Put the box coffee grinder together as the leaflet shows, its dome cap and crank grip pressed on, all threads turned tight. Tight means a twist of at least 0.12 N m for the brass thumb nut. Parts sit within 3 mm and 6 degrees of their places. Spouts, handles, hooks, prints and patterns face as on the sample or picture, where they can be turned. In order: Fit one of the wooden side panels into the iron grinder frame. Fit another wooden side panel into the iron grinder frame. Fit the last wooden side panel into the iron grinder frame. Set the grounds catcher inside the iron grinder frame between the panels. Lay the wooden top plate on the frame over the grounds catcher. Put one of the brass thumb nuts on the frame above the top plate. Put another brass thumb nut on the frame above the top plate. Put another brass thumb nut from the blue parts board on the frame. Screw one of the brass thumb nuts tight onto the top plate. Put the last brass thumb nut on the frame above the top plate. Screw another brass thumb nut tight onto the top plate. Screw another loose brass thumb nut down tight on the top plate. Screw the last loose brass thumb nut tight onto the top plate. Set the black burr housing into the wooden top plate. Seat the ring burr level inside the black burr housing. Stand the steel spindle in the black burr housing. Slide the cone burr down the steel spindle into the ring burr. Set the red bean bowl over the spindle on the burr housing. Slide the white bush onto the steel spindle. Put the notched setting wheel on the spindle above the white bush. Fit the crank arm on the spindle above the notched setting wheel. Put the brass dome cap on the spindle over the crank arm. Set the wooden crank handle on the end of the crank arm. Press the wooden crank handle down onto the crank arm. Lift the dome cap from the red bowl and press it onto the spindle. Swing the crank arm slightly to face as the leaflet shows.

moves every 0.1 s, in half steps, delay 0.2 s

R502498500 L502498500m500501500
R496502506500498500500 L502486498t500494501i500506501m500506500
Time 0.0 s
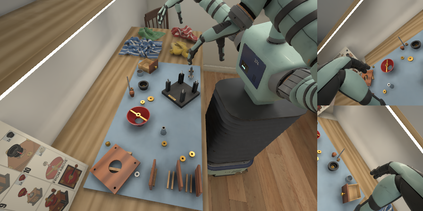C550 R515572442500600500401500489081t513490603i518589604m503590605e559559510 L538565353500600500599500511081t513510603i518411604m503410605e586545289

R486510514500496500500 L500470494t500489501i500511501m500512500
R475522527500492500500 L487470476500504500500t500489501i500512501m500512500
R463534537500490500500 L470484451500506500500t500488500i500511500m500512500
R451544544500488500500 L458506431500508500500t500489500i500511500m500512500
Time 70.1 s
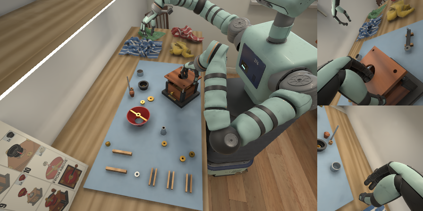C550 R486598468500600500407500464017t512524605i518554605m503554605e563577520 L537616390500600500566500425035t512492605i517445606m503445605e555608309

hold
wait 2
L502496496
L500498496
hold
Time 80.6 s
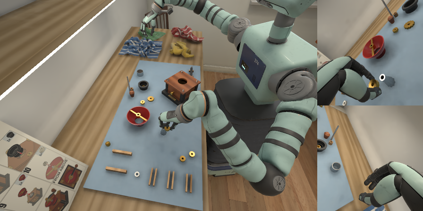C550 R487598468500600500407500464017t512524605i518554605m503554605e563577520 L511627334500600500598500481009t513476604i513446605m505463555e582620284

L525462595i501509498m500500498e439458538
L527464597t501490497i501510497e438458546
L527468599500500502500e438456554
L527472599t501489497m500499499e440454560
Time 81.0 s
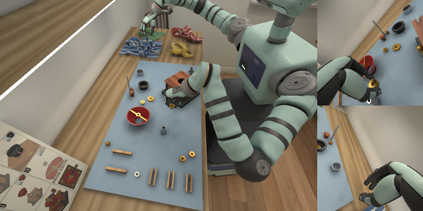C550 R487598468500600500407500464017t512524605i518554605m503554605e563577520 L516618355500600499598500481008t513475604i513446605m505463554e569610290

L527474599i501510497e444452568
L527476599e448452574
L529476601e453452582
L529480599e459458587
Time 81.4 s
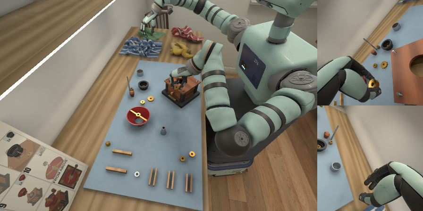C550 R487598468500600500407500464017t512524605i518554605m503554605e563577520 L521614375499600498598501481008t513475604i513447605m505462553e555599303

L527486599500500500500e467462591
L527494597e475470593
L527506589e483488585
L523518575e488506572
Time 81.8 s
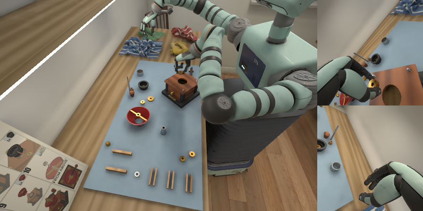C550 R486598468500600500407500464017t512524605i518554605m503554605e563577520 L527610397499600497598501482008t513475604i513447605m505462553e546587322

L514524548
L509526520
L504516504t501491498i502509498
Lt501494499i501505499
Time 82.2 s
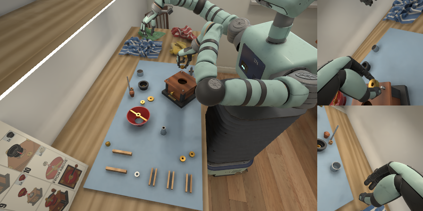C550 R487598468500600500407500464017t512524605i518554605m503554605e563577520 L531615414499600497598501482008t513475604i513447605m505462553e544586338

Lt501495499m500501501
Lm500501502
Lt500495499m500501503
hold
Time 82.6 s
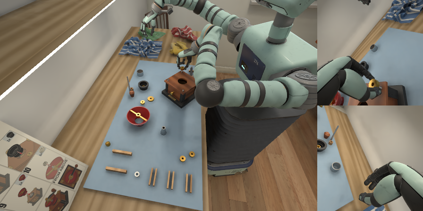C550 R487598468500600500407500464017t512524605i518554605m503554605e563577520 L531616415499600498598501481009t513475604i513446606m505462553e544587339

L504498496
L504498494
L502496496
hold
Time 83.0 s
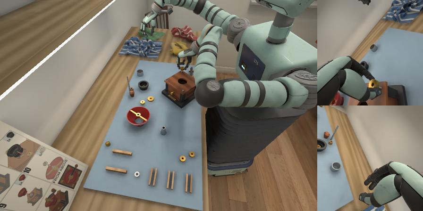C550 R486598468500600500407500464017t512524605i518554605m503554605e563577520 L531616414499600498598501481008t513476604i513446606m505463556e544588338

hold
hold
L504500498500500502500
L504502498498500502500
L502504498498500502500
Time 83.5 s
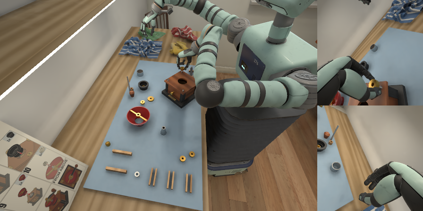C550 R487598468500600500407500464017t512524605i518554605m503554605e563577520 L531616414499600498598501481009t513476604i513446606m505463556e544588338

L502506498
L504506498
L502506498
L502504498
